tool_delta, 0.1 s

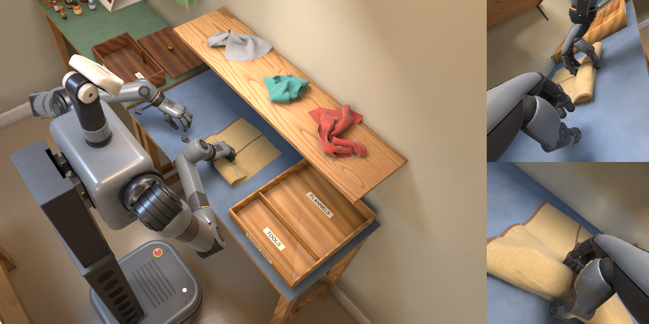R -26 1397 977, 3 100 8, 79 -8 61, 56, tips 17 9 124, 27 83 125, 6 80 125, -15 79 121. L -190 1358 1104, 25 96 -8, -92 27 28, 26, tips 17 -25 123, 25 -68 125, 6 -68 125, -14 -68 121. Base. Camera 2259, 4 82 57, 100 -5 0

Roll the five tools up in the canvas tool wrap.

R500500500500500500484t499500500i500496500m500494500r500495500 L500500500500500500501t500500500i500500500m500500500r500500500 B500500500
